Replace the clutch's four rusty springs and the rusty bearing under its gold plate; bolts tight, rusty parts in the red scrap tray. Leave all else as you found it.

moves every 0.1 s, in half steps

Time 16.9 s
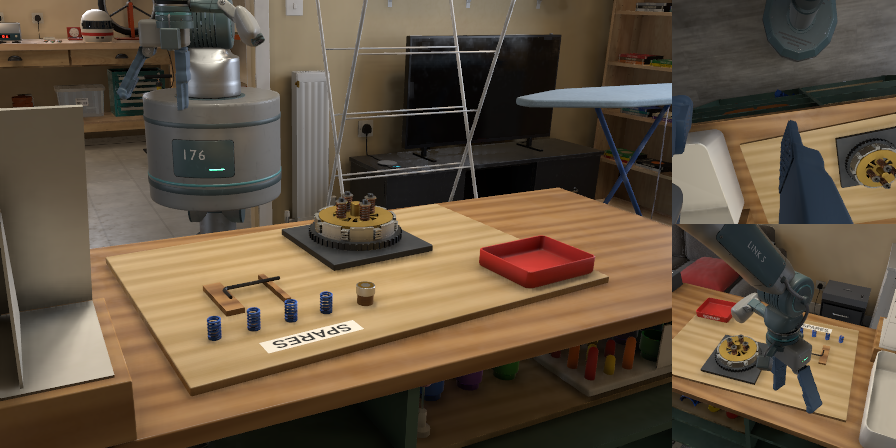C518 R426546559500600501600500500090e423416628

R500498502
B503501504
B509502515
B518504530
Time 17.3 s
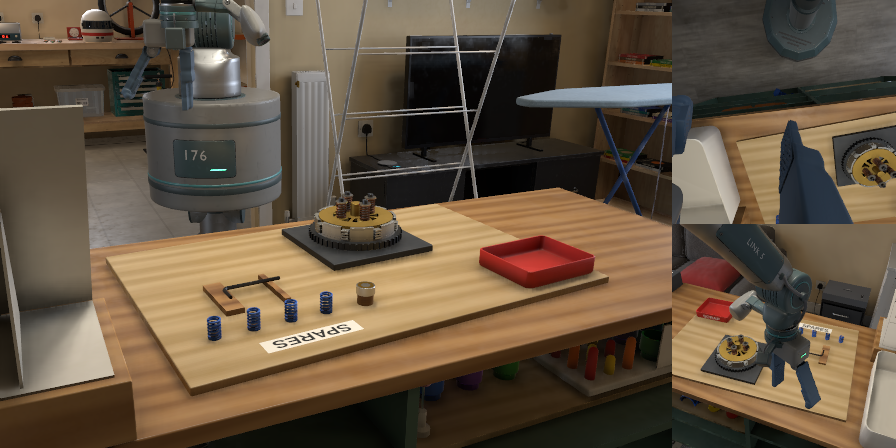C518 R430546556500600500600500503090e425416626

B527506544
B534508555
B539510564
B542512570
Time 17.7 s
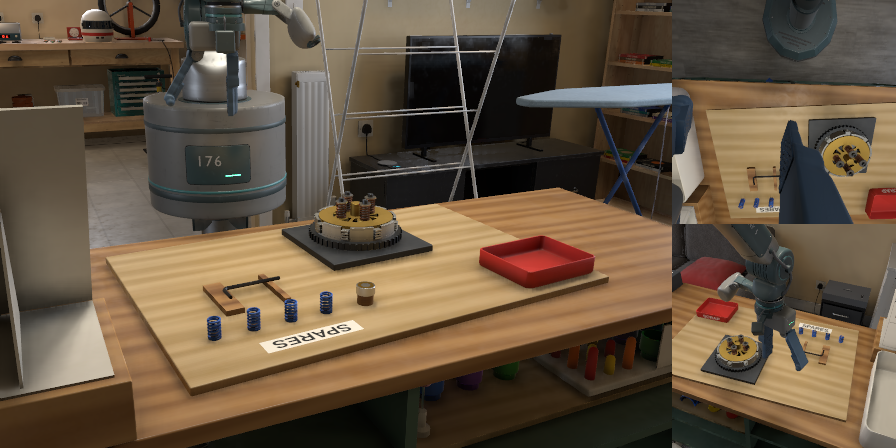C518 R454546544500600501598500520090e436416613

B544512573
B543512572
B541511567
B536510559
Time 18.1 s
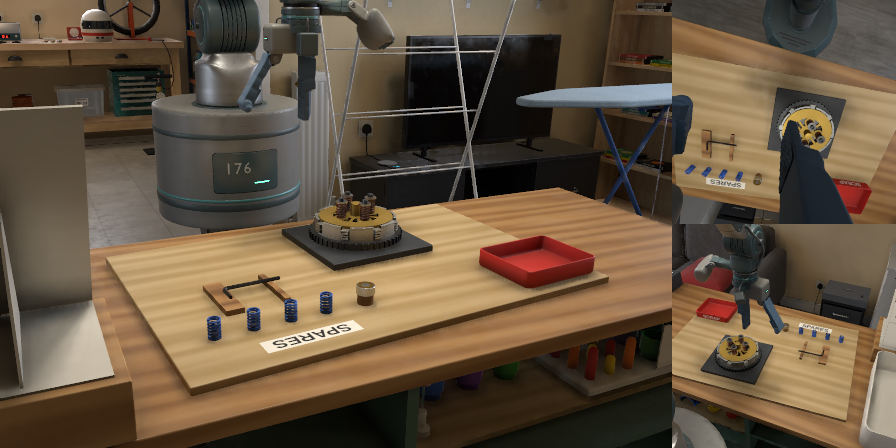C518 R487546536500600501592500540090e454416600

B530507549
B522505536
B513503522
hold
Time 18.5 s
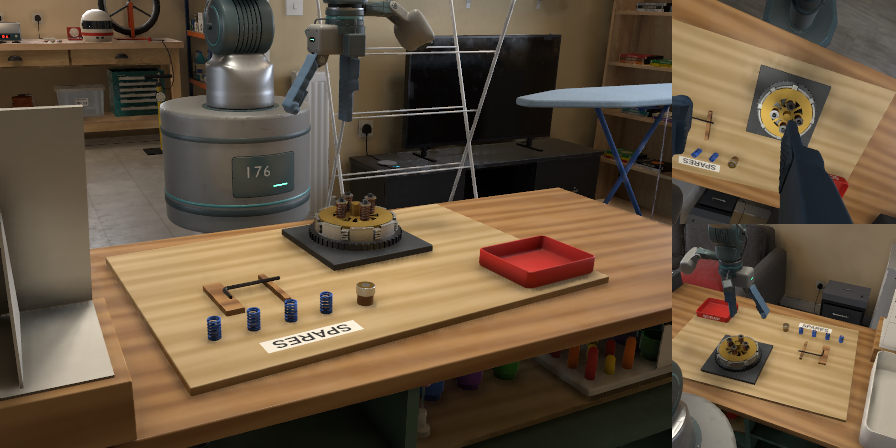C518 R502546534500600501587500549090e465416594

hold
hold
hold
hold
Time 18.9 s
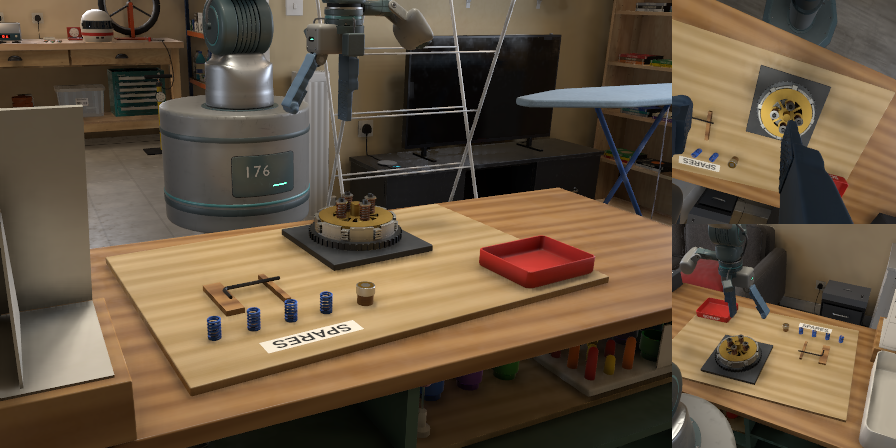C518 R501546535500600501587500548090e465416594

hold
hold
E503504
E517523
E541554
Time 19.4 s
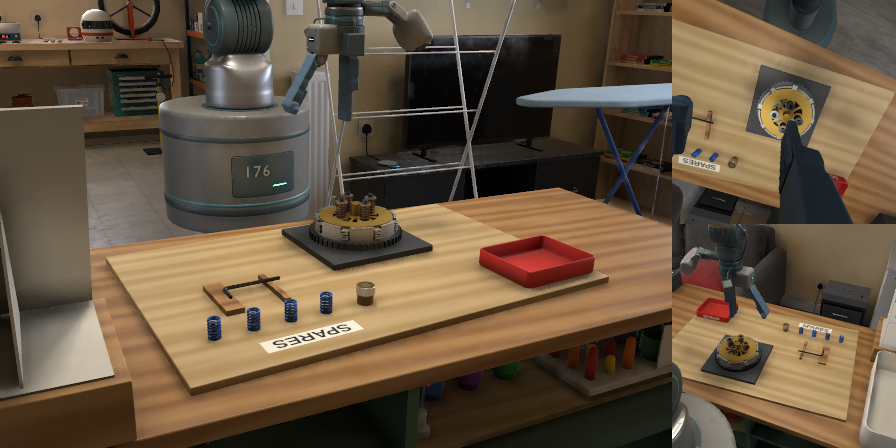C518 R501546535500600501587500548090e465416594

E567587
E586612
E593621
E586613
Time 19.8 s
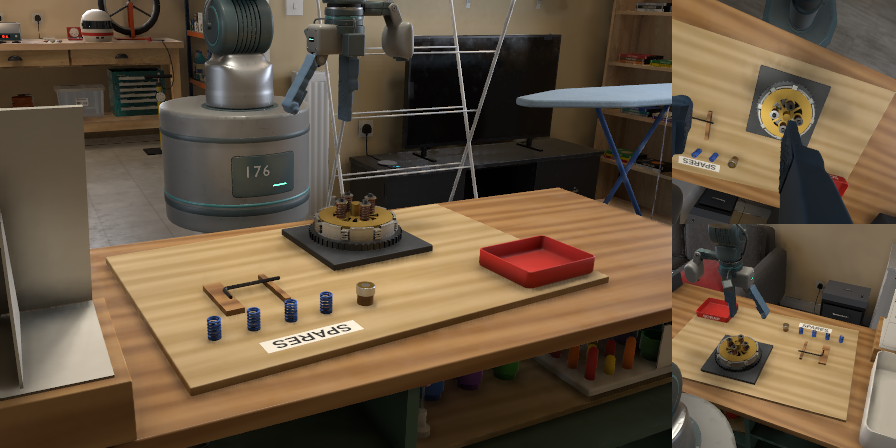C518 R501546535500600501587500548090e465416594

E567588
E541554
hold
hold
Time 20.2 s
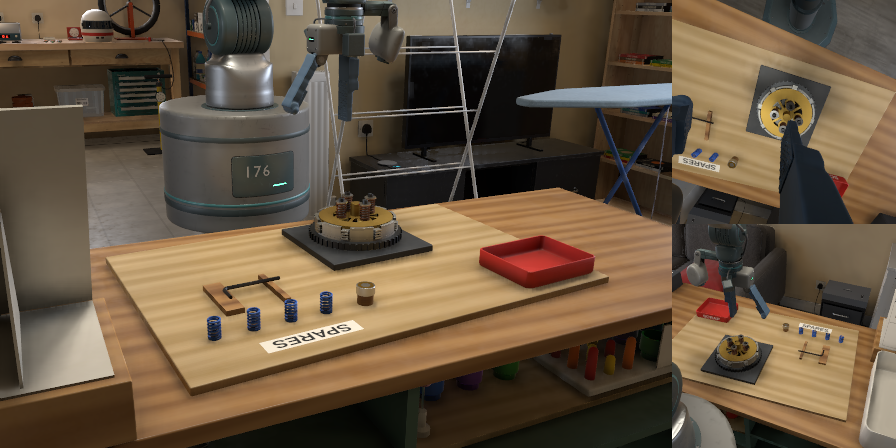C518 R501546535500600501587500548090e465416594

hold
hold
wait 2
R497474501
R496458495502504501460
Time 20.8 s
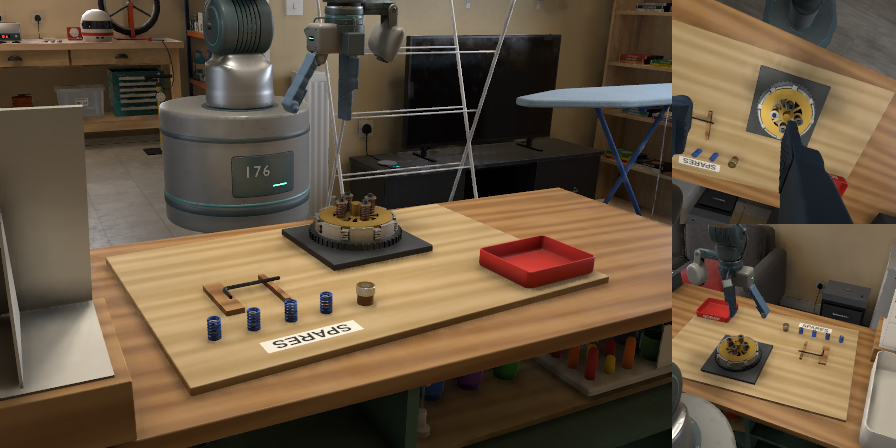C518 R501544534500600501587500548090e465416595

R480486475512522502460
R466530450526544507460
R456562428535556506460
R453574424537562503468
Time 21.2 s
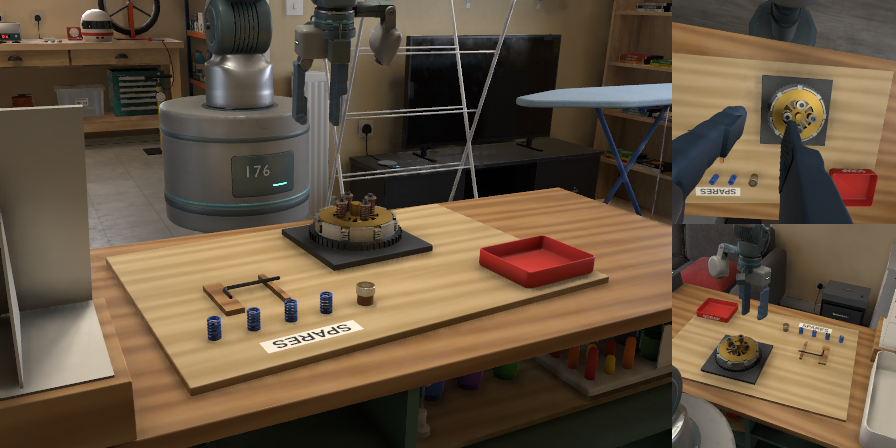C518 R495548524499598518597497522034e466423579

R450574424538566497500
R453574424537566492500
R454574422536564488500
R456574421534564482500
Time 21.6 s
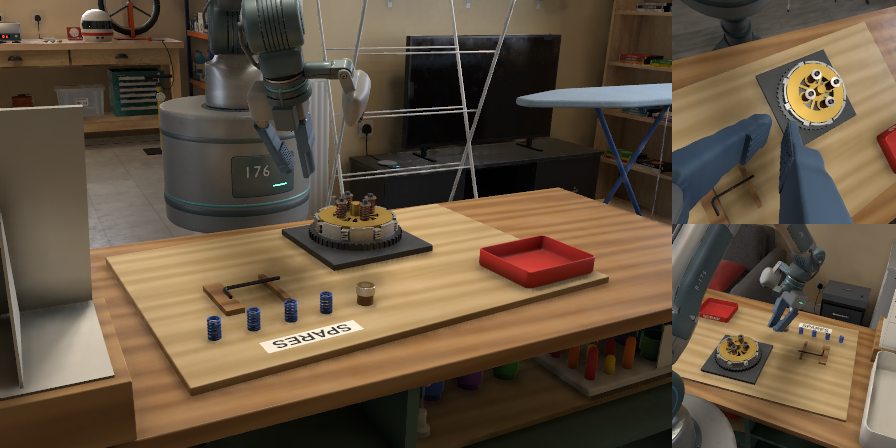C518 R485565507519589542596493471016e460444551

R460572419530564479500
R460572419527564475500
R464570420524564471500
R466566422517560471500
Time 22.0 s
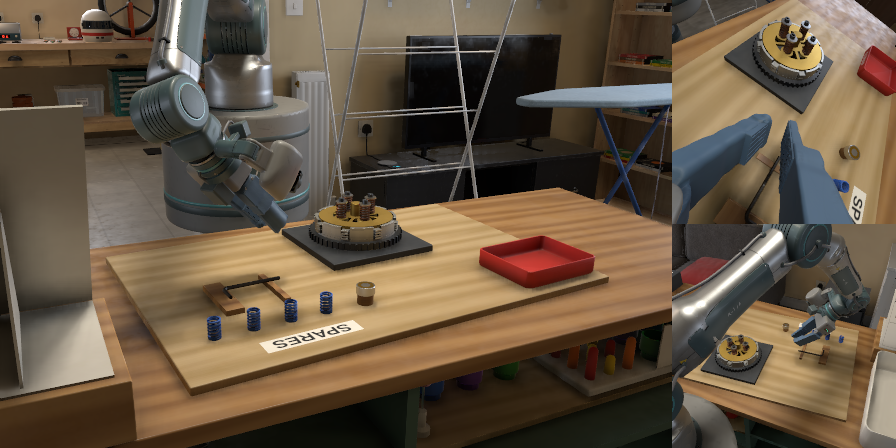C518 R476581489556571543569489429016e443471533

R475548441510544477500
R487528464505528485500
R496510484502514493500
R500500497499506499500
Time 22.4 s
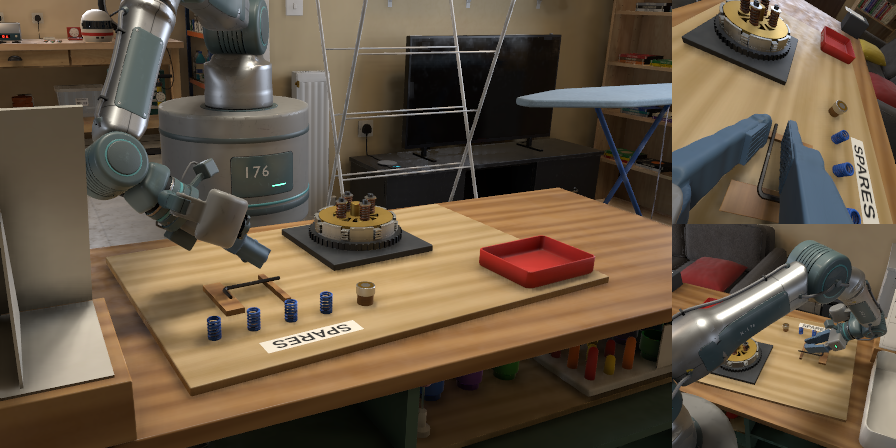C518 R472589479573561532549487414016e434485529

hold
hold
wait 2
R501496504
R503496506
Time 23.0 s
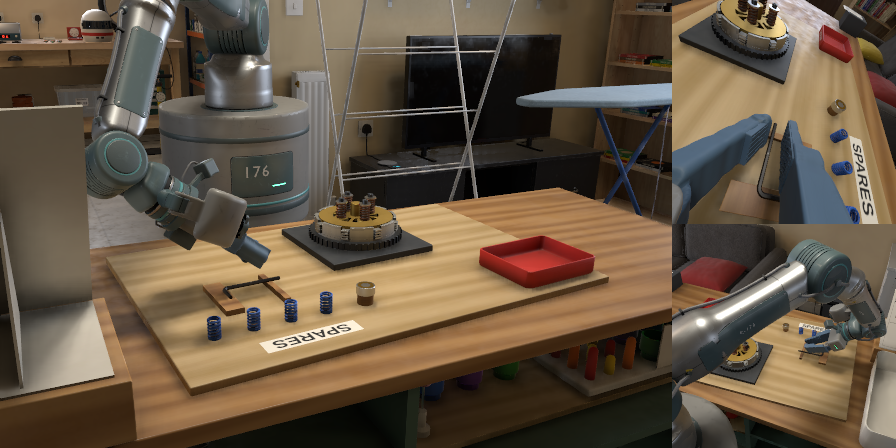C518 R472589479573561531548486413016e434484529

R503496506
hold
hold
R499516501
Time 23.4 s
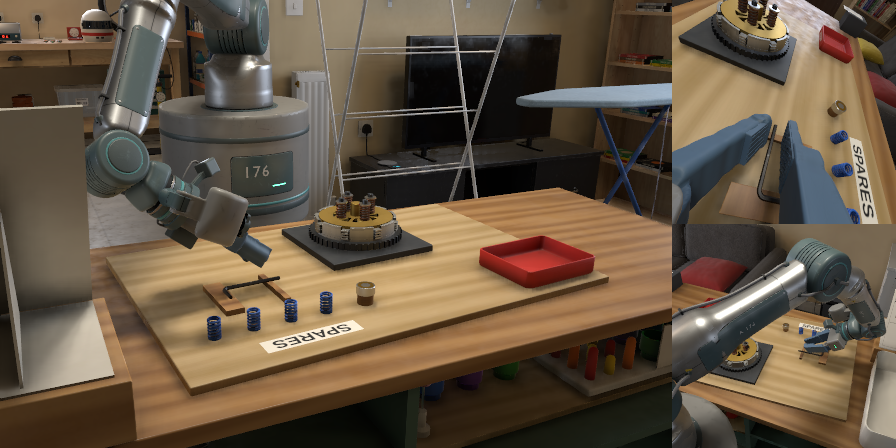C518 R472589480573561531548486413016e434484529

R499534499
R500540500
R499534501
R499524504
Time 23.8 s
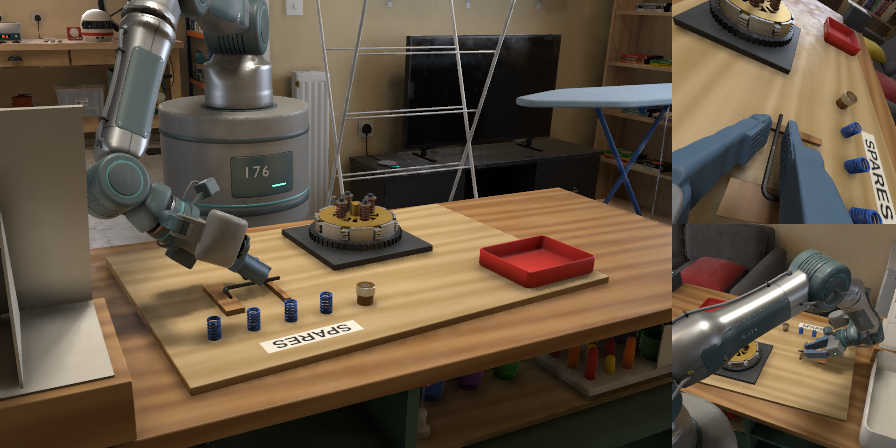C518 R472597479573561531548486413016e433491527

R499514507
R499504504
hold
R500504503501500501484
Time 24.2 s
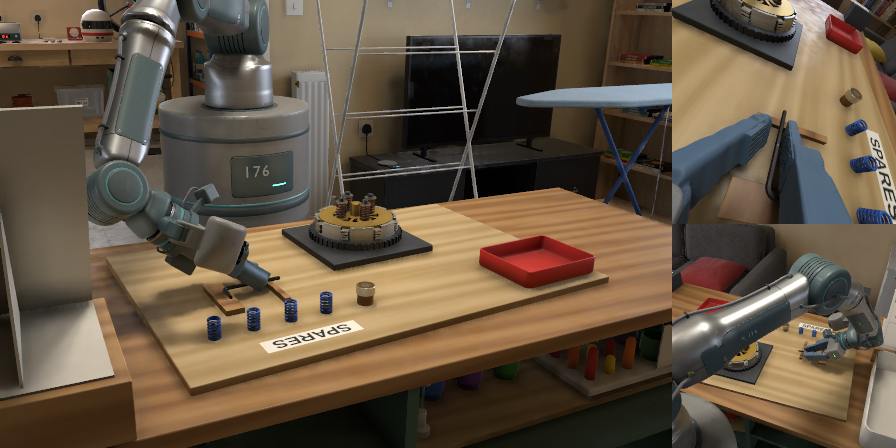C518 R472598479573561531548486413016e433492527

hold
hold
R501504504499500501500
hold
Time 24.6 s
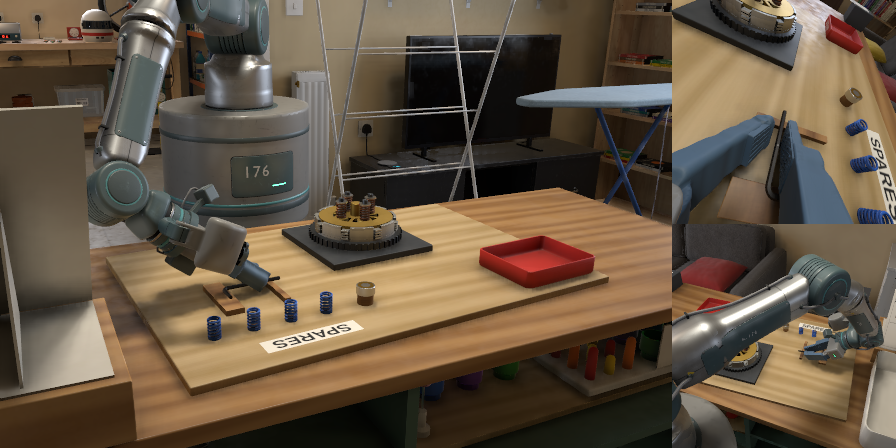C518 R472598479573561531548486413005e433493527

hold
hold
hold
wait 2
R499490504500500503500
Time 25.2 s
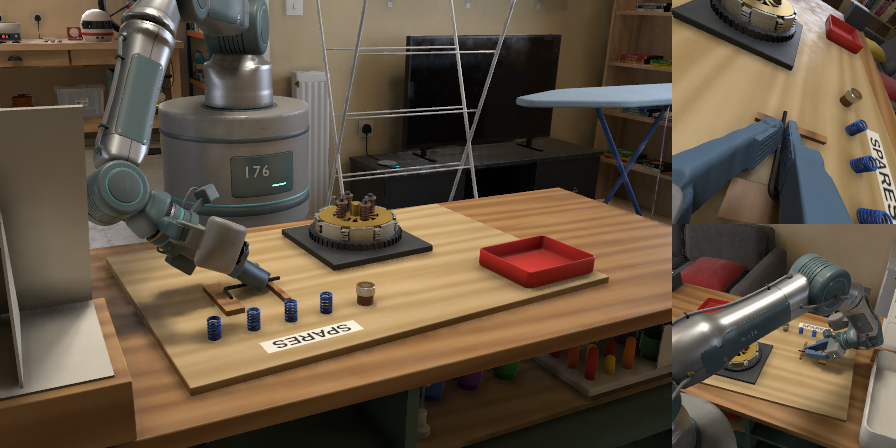C518 R472598479573561531548486413004e433492527

R499472504499500507500
R499440504489498520500
R502418510481496535500
R516414533475494548500
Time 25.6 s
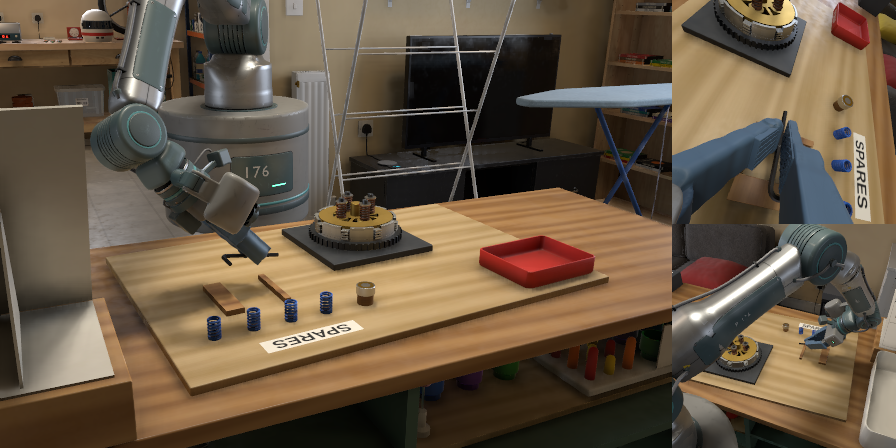C518 R472586481560576525552487415004e437475532

R532426560474494554500
R547444581471496554500
R554460595471496551500
R557468599473494550500
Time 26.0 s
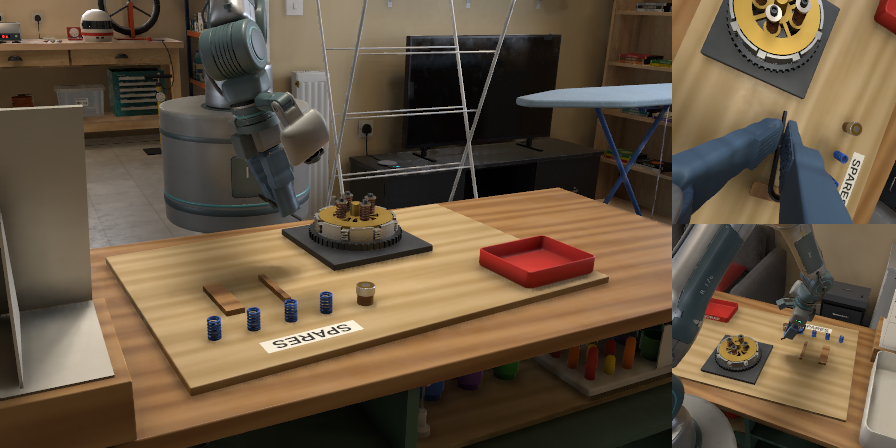C518 R482575499525597508558492419004e455442552

R555468595472494549500
R553470588472496544500
R550470584476496540500
R548472580477496538500
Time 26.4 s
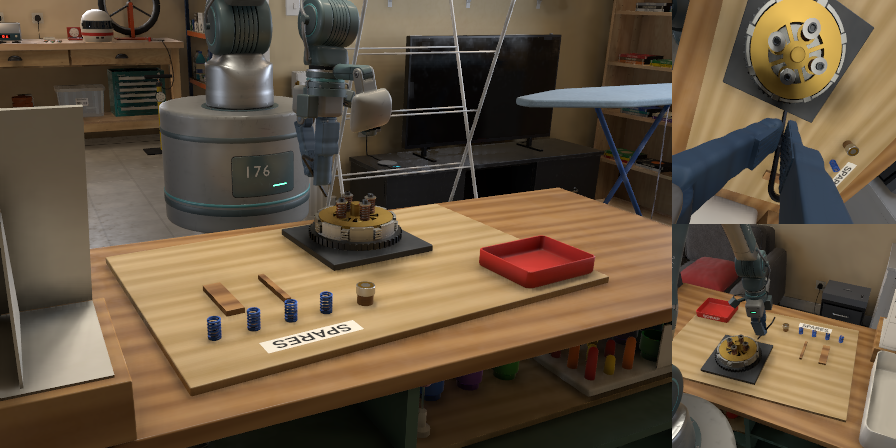C518 R493569518492599489564496423004e471428572

R545472577475498536500
R545474577473498538500
R543484579469498542500
R539498568469498542500
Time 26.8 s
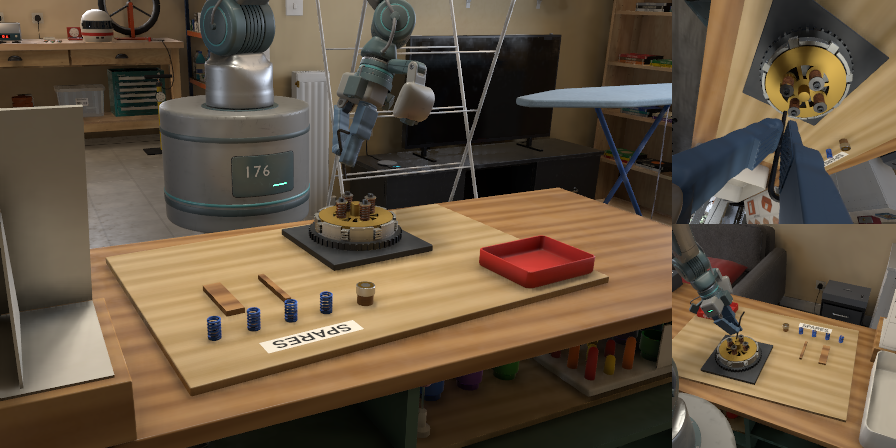C518 R504565534464587467566499425004e487426587

R524516537475498531500
R505524510484498518500
R494516497
R493502499499500501500
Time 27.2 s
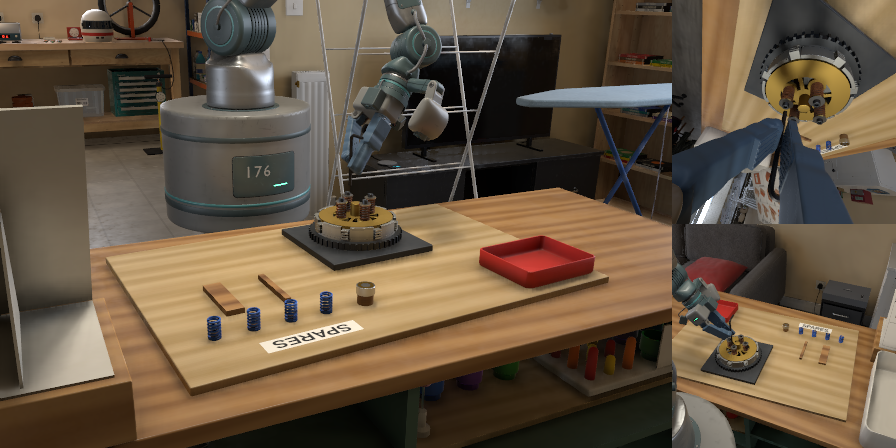C518 R506569537454579458567500426004e500433589

R496498502
hold
R497500500500504500500
R491506498501514499500
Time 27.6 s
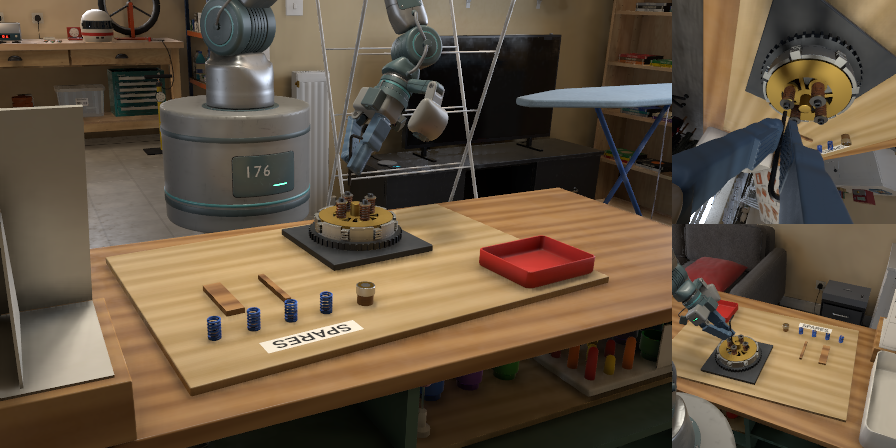C518 R505569537453578460565500424004e500433589

R490510496501520499500
R493508496
hold
hold
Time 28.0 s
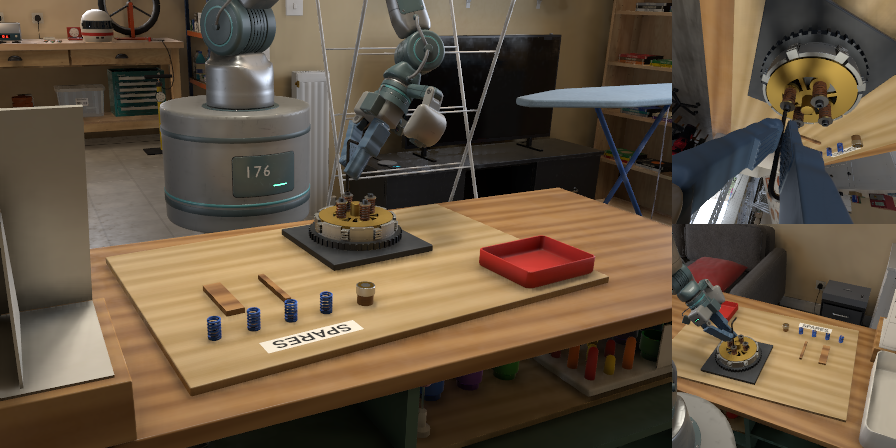C518 R504571536450579464560501420004e501435586

hold
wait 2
R496498499
R494498498
hold
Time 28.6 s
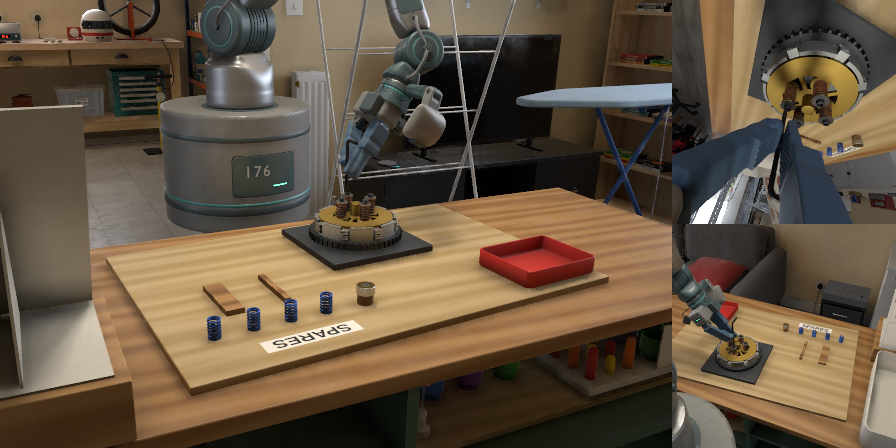C518 R504571536450579464560500420004e501435586

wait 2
R499498502
R502498501
hold
R499500502
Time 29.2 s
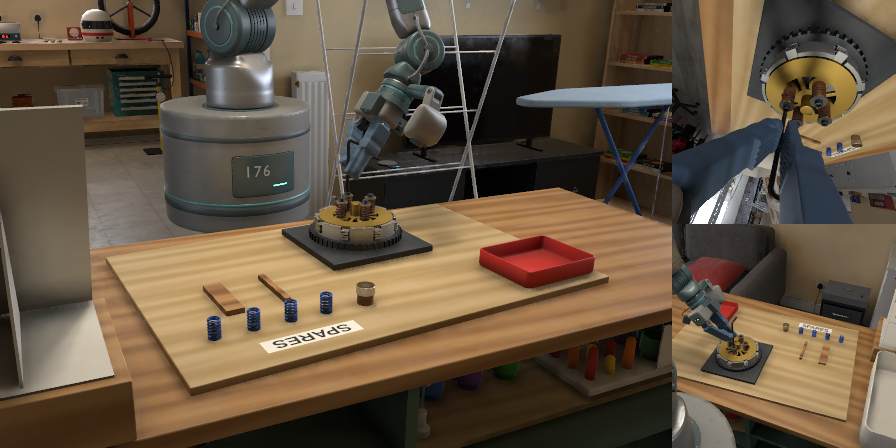C518 R505571536450579464560500420004e501435586

R496506502
R497508500
R497504500
hold
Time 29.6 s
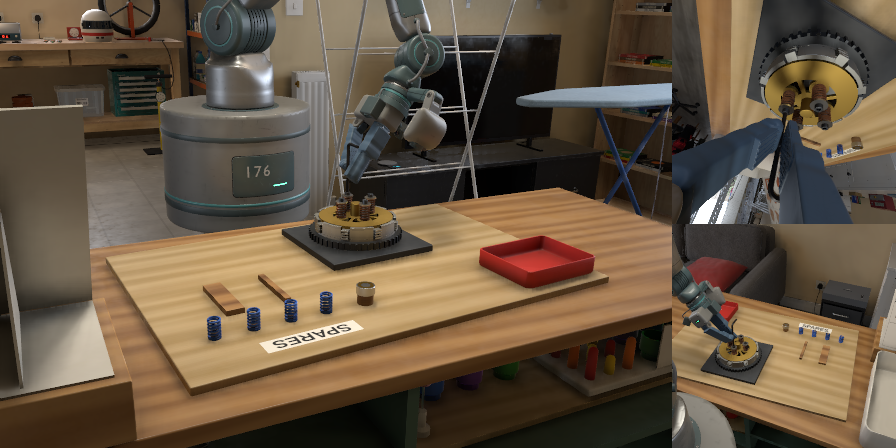C518 R504573536450579464560500420004e502437586

hold
hold
hold
R498498499506502505500
R500498497514502508522
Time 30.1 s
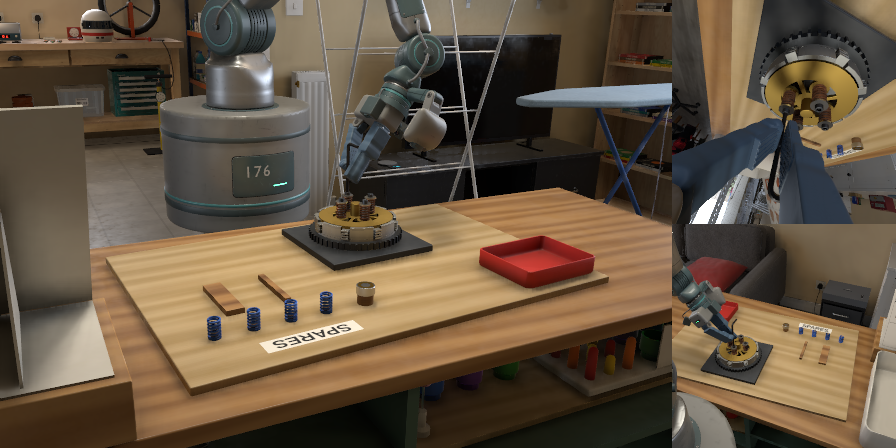C518 R505573536449579465559503420004e502437585

R498498499511500506500
hold
hold
hold
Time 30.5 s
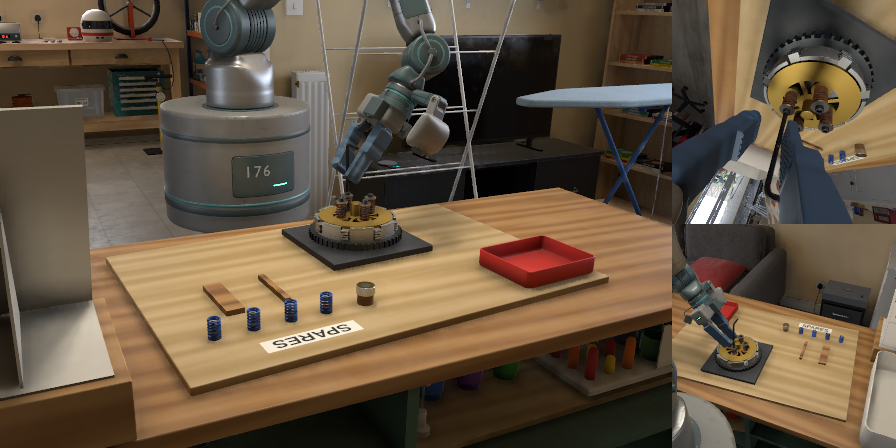C518 R505573536447579469559508420028e502438584

hold
R503496497505486497508
R507494498513470493500
R506490505523452489500
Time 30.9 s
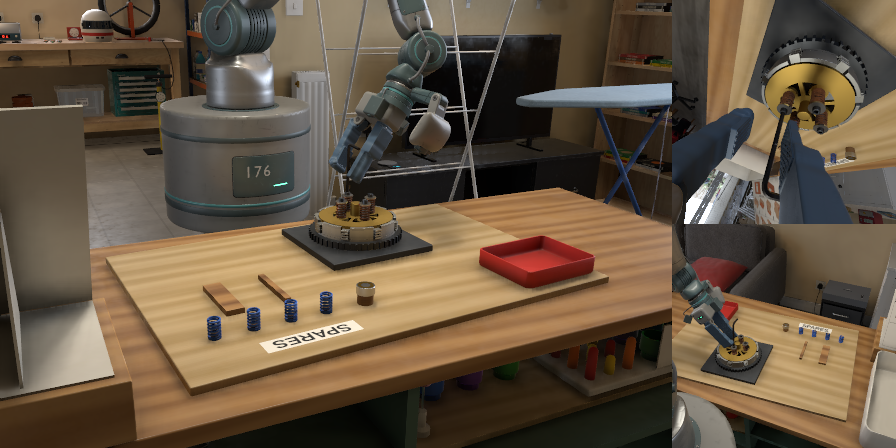C518 R506572535453582468568510427036e500436585

R504488510530438485500
R503486513530434484500
R503486512529434483500
R502486510526442484500
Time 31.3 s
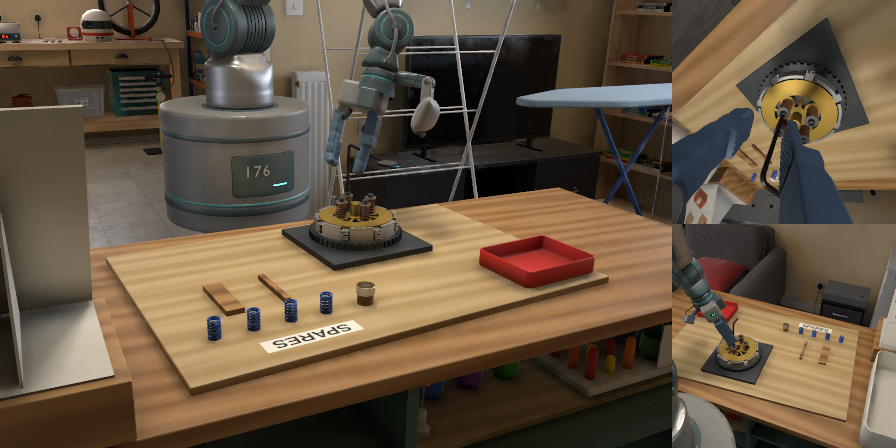C518 R507570537478593470595512470036e487426588

R498488507523450487500
R497490507523454490496
R500492502522452494500
R502492500522450496500
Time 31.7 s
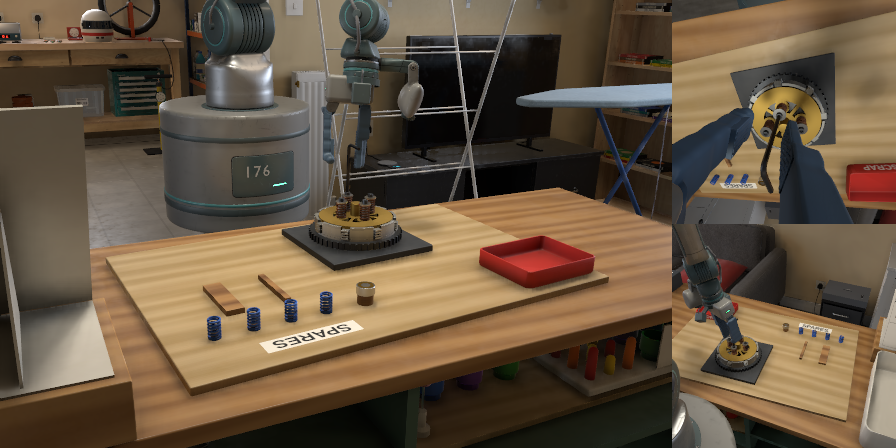C518 R507568538495598482600506508033e479423588

R504494496522448498500
R506496487524440502500
R510498480526436505500
R510500482524442506500
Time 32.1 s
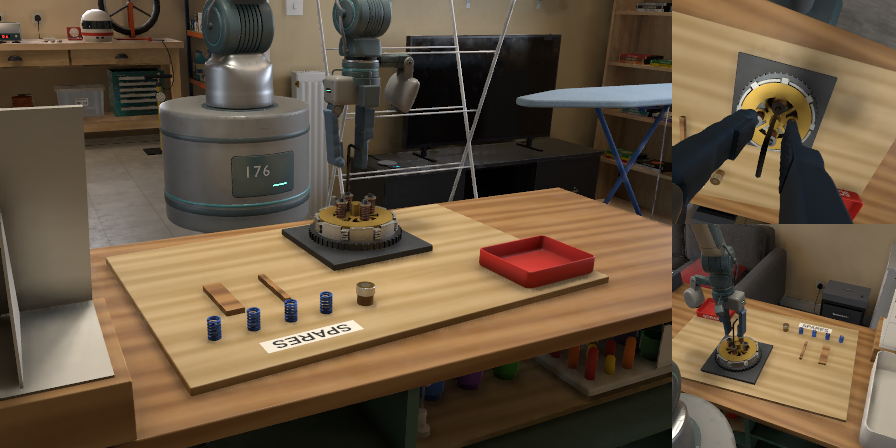C518 R509567535499600499587501549032e478425582

R505498487518454505500
R502498494509476501500
R499498502503492500500
hold
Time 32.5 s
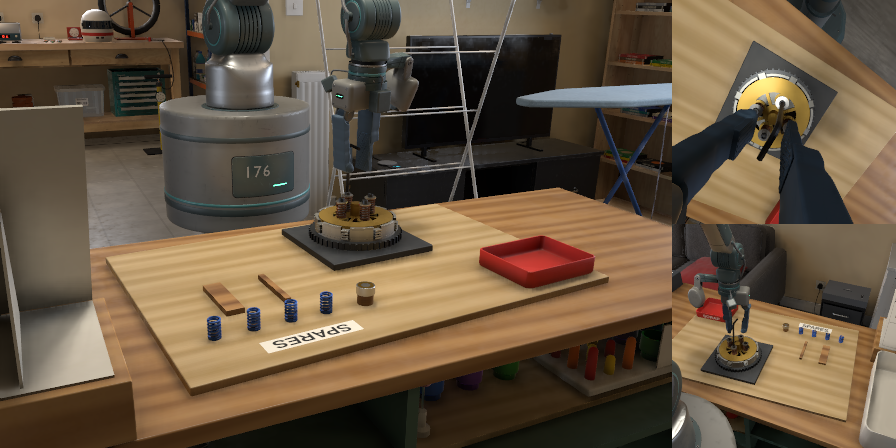C518 R510568534497600507574498567032e479428578

hold
hold
R497498500500502500500
R492496500500508500500
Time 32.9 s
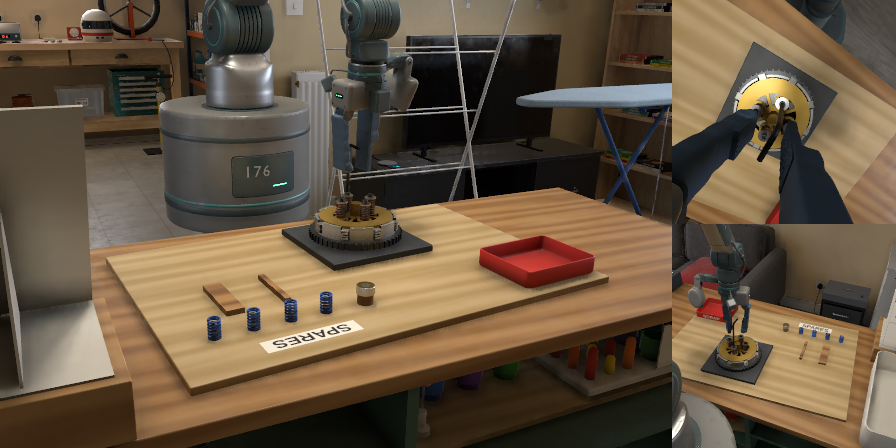C518 R510568534497600507575498566032e479428578

R487496502500516500500
R483496504501520498500
R485498503501518498500
R489498502501510498500
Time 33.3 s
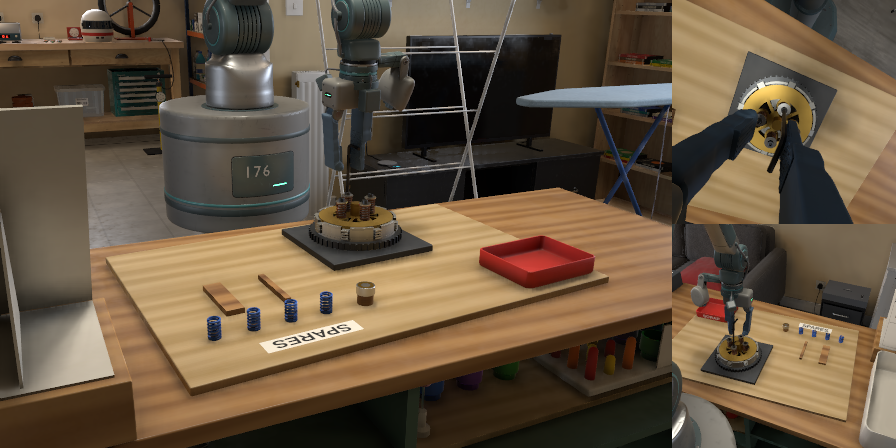C518 R507567534498600508583497556032e477427578

hold
hold
R501498503500500500468
hold
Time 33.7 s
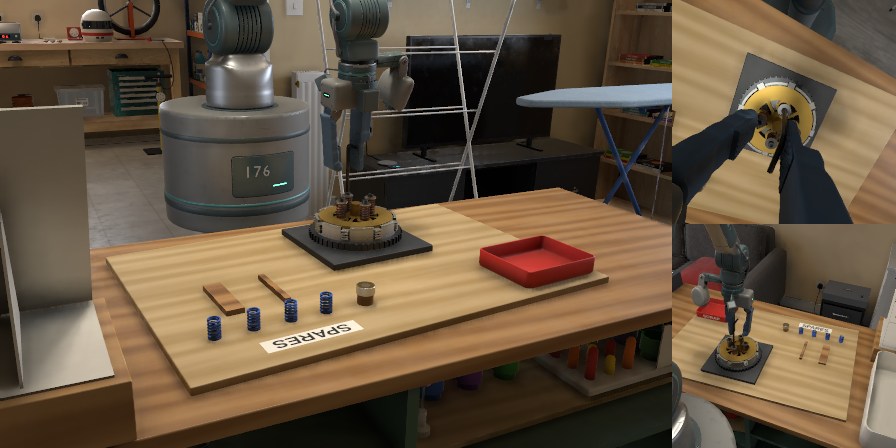C518 R507567534499600509583496555027e477427578

hold
hold
hold
hold
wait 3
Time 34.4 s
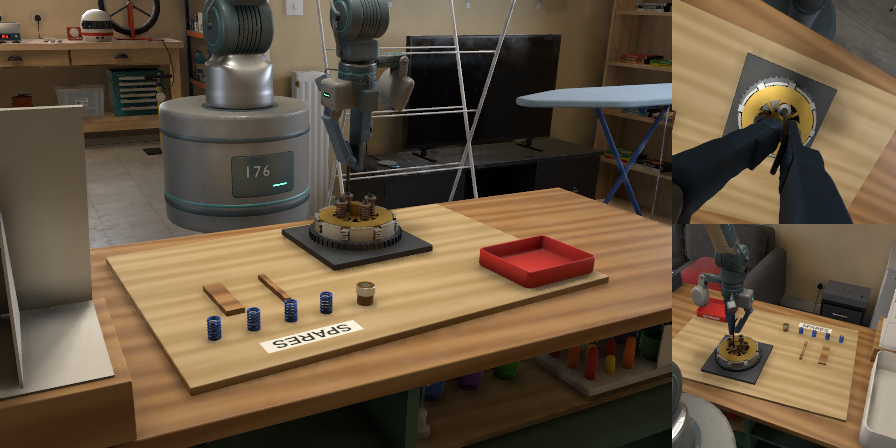C518 R507567534498600508583497555004e477427578

hold
hold
R501498503
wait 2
R500496507489500498500
R499496512483500496500
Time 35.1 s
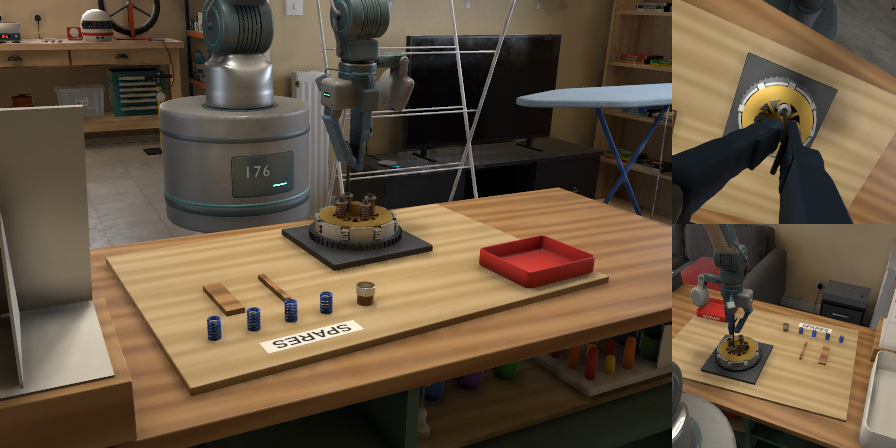C518 R507567534498600505583498555004e477426579

R499496509488500497500
hold
R501498503
hold
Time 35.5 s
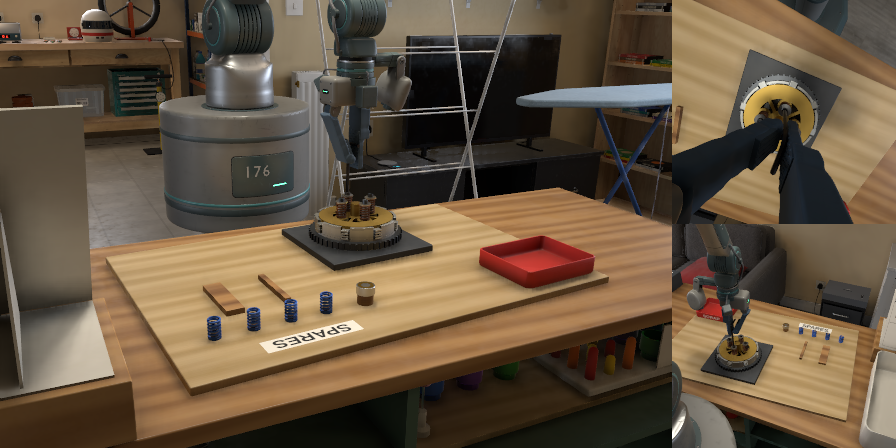C518 R506567535499600500583501556004e476425581

R501498503501498498500
R501498506501484498500
R501498506500468500500
R502498507500460500500
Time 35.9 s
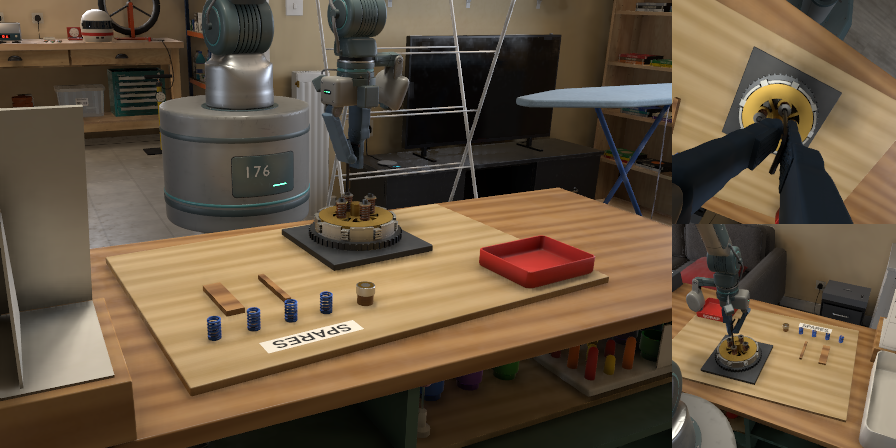C518 R507567535499600500576501565004e476425582

R502498507501456498500
R501498507501456499500
R501498507500456500500
R500498507500456500500
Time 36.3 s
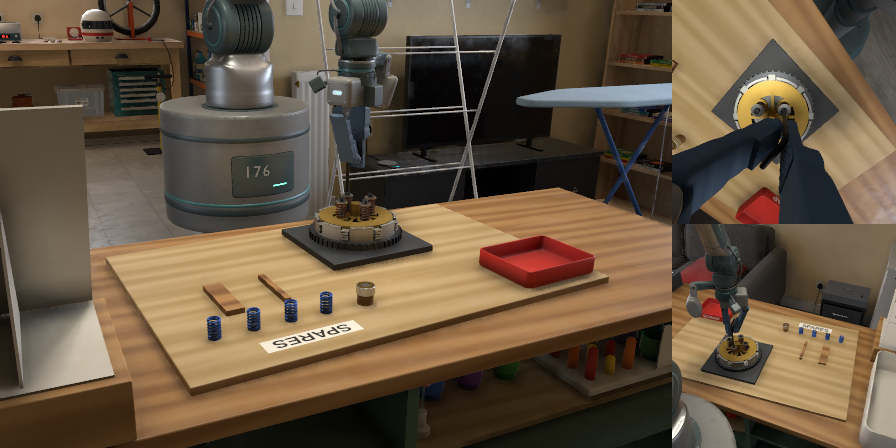C518 R507567536500600500552501586004e476424582

R500498507500454500500
R499498507500454500500
R499498507500460500500
R499498504500474500500
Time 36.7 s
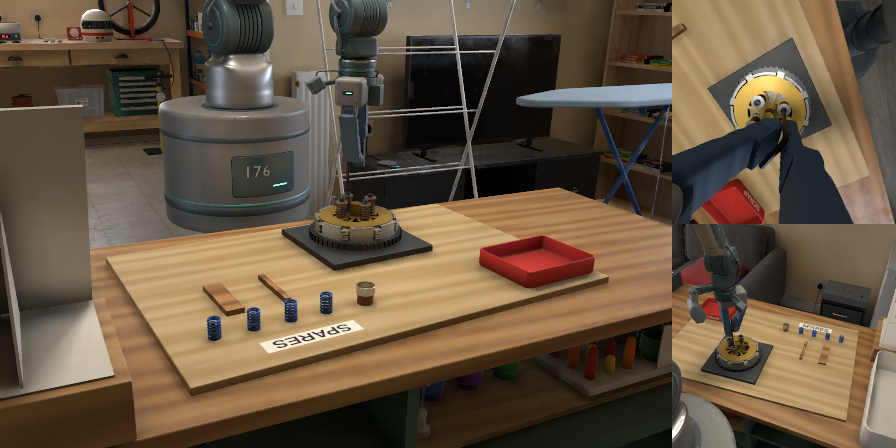C518 R507567537500600500525501597004e476424583

hold
hold
R499498504500468500500
R498498509500434500500
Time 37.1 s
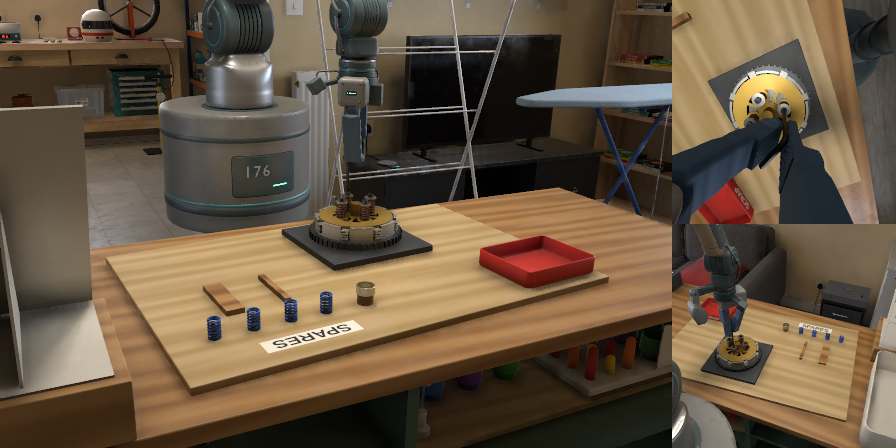C518 R507567537500600500512500599004e476424583

R495498511500408500500
R494498510500394500500
R492498509500386500500
R491498509500384500500
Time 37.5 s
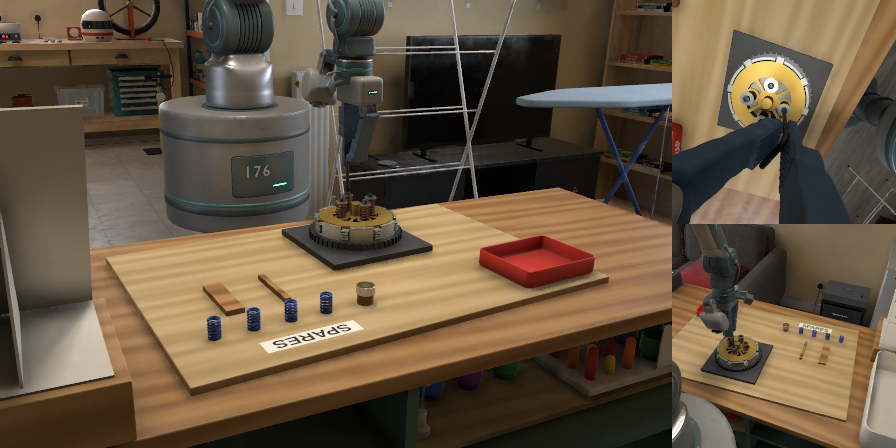C518 R506567539500600500441501581004e476423583

R490498507502384501500
R488498505501384502500
R488498502500384500500
R490498501498388501500
